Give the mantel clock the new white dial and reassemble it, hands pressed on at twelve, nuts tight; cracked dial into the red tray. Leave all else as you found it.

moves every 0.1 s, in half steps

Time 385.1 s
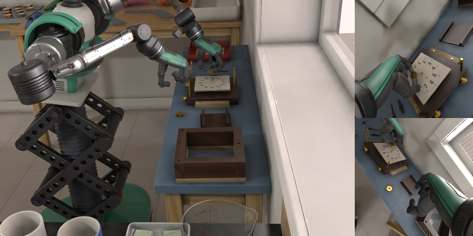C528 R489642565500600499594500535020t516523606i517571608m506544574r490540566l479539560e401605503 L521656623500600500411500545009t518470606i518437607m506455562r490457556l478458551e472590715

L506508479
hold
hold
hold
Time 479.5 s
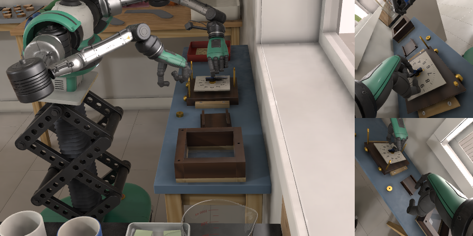C528 R489642565500600499594500535020t516523606i517571608m506544574r490540566l479539560e401604503 L523659624501600497508502600011t518472606i518436606m506457574r490460566l478461560e474599712

R521506485502476499500 L500504506t499506500i497485507
R541512471504456499500 L500480503t499505500i496484507
R552516459506440498500 L500458494i497485505e497472497
R556516455506432495500 L499448483i499493501e499470490
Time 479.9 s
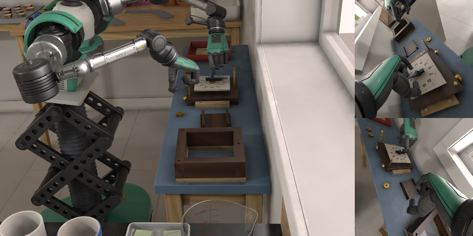C528 R497644559500600502576498564020t516523606i517571608m506544574r490540566l479539560e404604503 L523653624501600499508501600024t517478606i515420612m506456574r490460566l478461560e474597712

R557518453508430494500 L494460453497500500500i501505496e508482470
R556518455508430494500 L491480421493500501500i502508496e516492447
R558520454506430495500 L492496400491500502500i501507496
R556520455505432493500 L492500394490502501500
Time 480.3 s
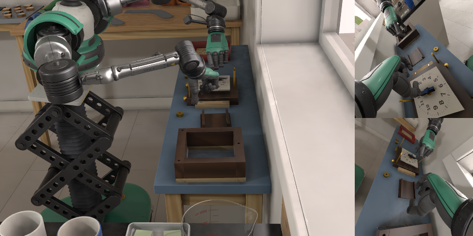C528 R509648550501600508535492593020t516523606i517571608m506544574r490540566l479539560e419607506 L521649607500600495509505599021t517478606i517427608m506456574r490460566l478461560e477595702

R549516462505440493500 L491500390490502501500
R537512472503454495500 L490500394492500499500i500501500e510510419
R520506483500474497500 L488500408492500499500e503506429
L491498430
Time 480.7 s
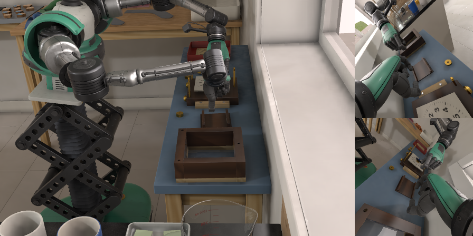C528 R516650545500599511507489599020t516523606i517571608m506544574r490540566l479539560e434609513 L519649586499599489509511599020t517477606i517429608m506456574r490460566l478461560e479597686

L494500461494500500500
hold
hold
L501500502
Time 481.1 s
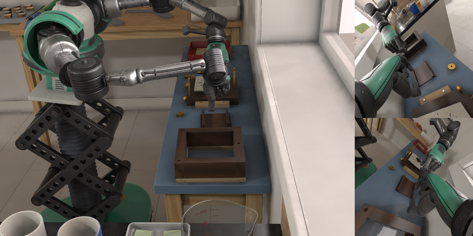C528 R516650545500599511508489599020t516523606i517571608m506544574r490540566l479539560e435609513 L519649583499599487509513599020t516478606i517429608m506456574r490460566l478461560e479598682

R500500500
hold
hold
R499500498
hold
R499500498
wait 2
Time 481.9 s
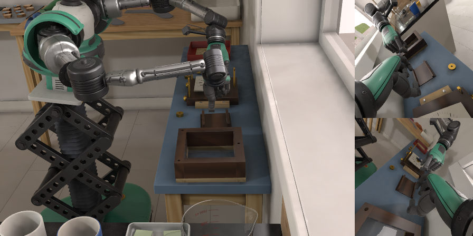C528 R516651544500599511508489599020t516523606i517571608m506544574r490540566l479539560e434609513 L519649582499599487509513599020t516478606i517429608m506456574r490460566l478461560e479598682

hold
B500497500
B500490500
B500480500
B500469500
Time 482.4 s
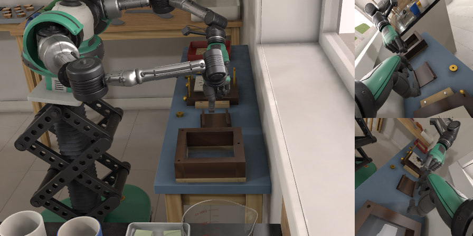C528 R515650541500599510508490599020t516523606i517571608m506544574r490540566l479539560e434609509 L519649580499599487509513599020t516478606i517429608m506456574r490460566l478461560e479598678

L498500491503500500500 B499460499
B499453499
B500448499
B500445500
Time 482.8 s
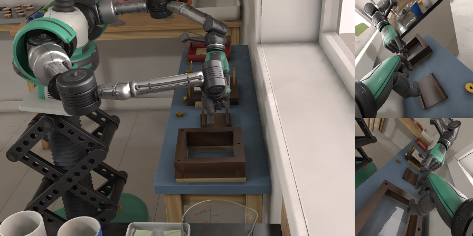C528 R513650521501599510508490599020t516523606i517571608m506544574r490540566l479539560e432609490 L516649559499599488509512599020t516478606i517429608m506456574r490460566l478461560e477598659

B499446500
B499448500
B500452499
B500458499
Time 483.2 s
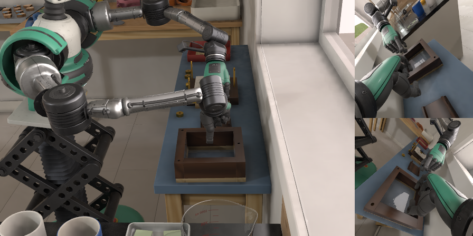C528 R511651499501599511508489599020t516523606i517571608m506544574r490540566l479539560e430609467 L514649537499599488510512599020t516478606i517429608m506456574r490460566l478461560e475598637

B500467499
B500476500
R500496506500500500500 B500487500
hold
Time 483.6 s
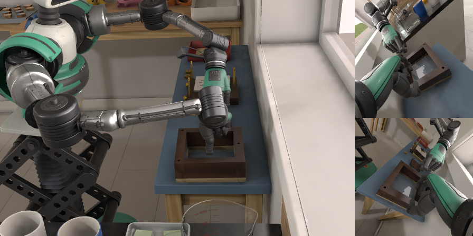C528 R510651487501599511508489599020t516523606i517571608m506544574r490540566l479539560e429609457 L514649525499599488510512599020t516478606i517429608m506456574r490460566l478461560e474598626

hold
R500498506
hold
hold
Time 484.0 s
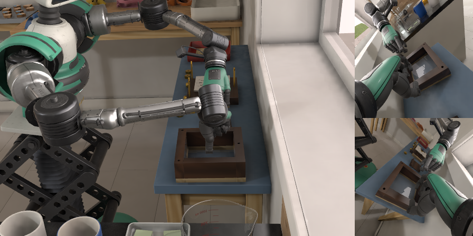C528 R510650488501599511508489599020t516523606i517571608m506544574r490540566l479539560e429609457 L514649527499599488510512599020t516478606i517429608m506456574r490460566l478461560e474598626

hold
hold
hold
R500520500 L498520501
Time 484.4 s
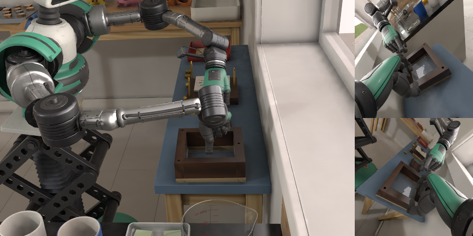C528 R510651488501599511508489599020t516523606i517571608m506544574r490540566l479539560e429609457 L514649526499599488510512599020t516478606i517429608m506456574r490460566l478461560e474598626

R500542500500498500500 L496542498500498500500
R502552499500496500500 L497552497
R503546500 L499546498500498500500
R503538500 L499538498
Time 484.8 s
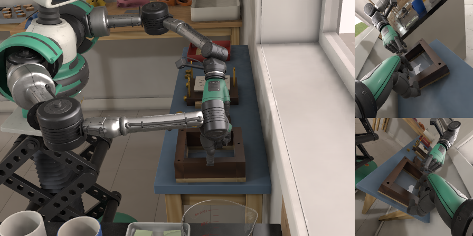C528 R511660488500599511507489599020t516523606i517571608m506544574r490540566l479539560e430612457 L513659526499599488508512599020t516478606i517429608m506456574r490460566l478461560e474603626

R498532501 L497532500500498500500
R498528501 L498528501e500508500
R500526500 L498528501e498508501
R500516500 L500516500
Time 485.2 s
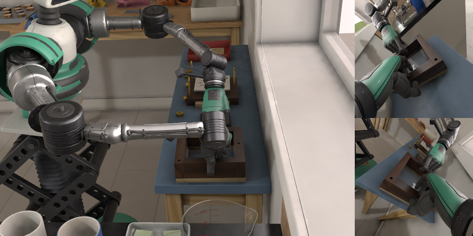C528 R511667488500599511506489599020t516523606i517571608m506544574r490540566l479539560e430615458 L513665526499599488508512599020t516478606i517429608m506456574r490460566l478461560e475606625

L500506500
hold
L500502500500500500500m500500502
Rt501503500i501497500 Lt500498500i500503500
Rt501505500i501495500 Lt501495500i501505500m500500501
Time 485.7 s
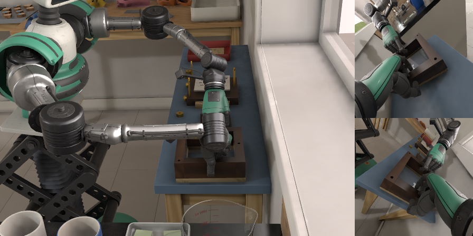C528 R510667488501599511506489599019t516523606i517571608m506544574r490540566l479539560e430615458 L513665526499599488508513599019t516477606i517429608m507457573r490460566l478461560e474606625

hold
Ri500495500 Li501505500
Rt500497500i500495500 Lt500498500i500505500
Ri500495500 Lt499503500i500505500
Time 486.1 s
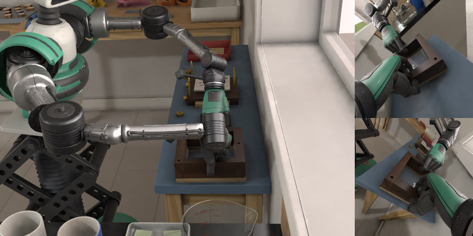C528 R510667488501599511506489599013t517526607i518564608m506544574r490540566l479539560e430615458 L513665526499599487508513599012t517473607i518436608m507456573r490460566l478461560e474606625

Ri501495500 Lt500502500i499500500
Rt500505499i501496498m500500499l500500499 Lt501492497i502507496m500500499r500500499l501500499
Rt501515495i502488493m500500498r500500497l500500498 Lt502482493i503515491m500500497r500500497l501500497
Rt502522490i504482487m500500497l501500497 Lt502477489i504521487
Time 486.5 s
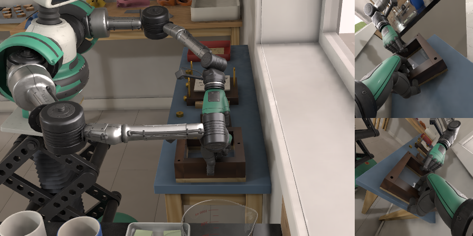C528 R510667488500599511506489599011t517526606i518562608m506544573r490540565l479539559e430615458 L513666526499599488508512599011t517472606i518437607m507456572r490460565l479461559e474606625

Rt502523489i504480487m500500497r500500497 Lm500500497r500500497l501500497
Rt503524488i505478486m500500497r500500497l501501497 L500502500t503477489i505522487m500500497r500500497l500500498
Rm500500497r500500497 Lm500500497l500500498
Rm500500497r500500497l500500498 Lm500500497r500500497l500500498
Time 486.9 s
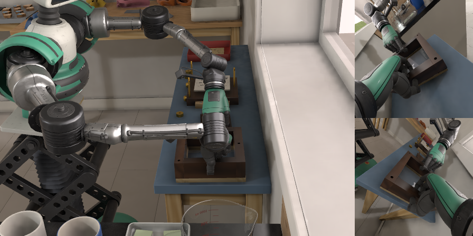C528 R510667488500599511507489599010t517528607i518563608m506544569r490540561l479540555e430615458 L513665526499599488507512599010t517472607i518437608m507456568r490460561l479460555e474606625

Ri505477484m500500497r500500497l500500498
R501500502 L500500500i505522485m500500497r500499497l500499498
R501486502m500500497r500501497l500501498 L500486500
R500466503 L501466502
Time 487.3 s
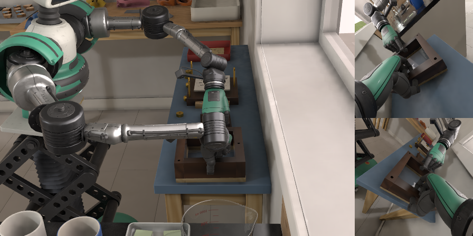C528 R511666488500599510506490599010t517528607i518563609m506544566r491540558l479540553e430615458 L513665526499599488508512599010t517472607i518437608m507456565r490460558l478460553e474606625

R500442513 L501442510t503477487m500499498r500499499l500499498
R500430528m500501498r499501499l500501499e504476499 L501430526e499462530
R503438560e508478504 L503438557e498464554
R505454587e515486508 L507452586r499499499e496474579
